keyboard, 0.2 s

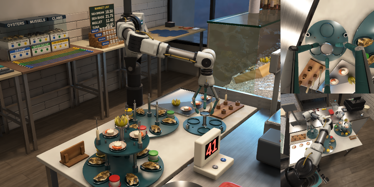R 326 725 1618, 0 100 0, -76 0 65, 67, tips 0 -40 200, 35 20 199, -35 20 199. Base. Camera 820, -1 36 93, 100 2 0

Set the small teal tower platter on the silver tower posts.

> f26 w1
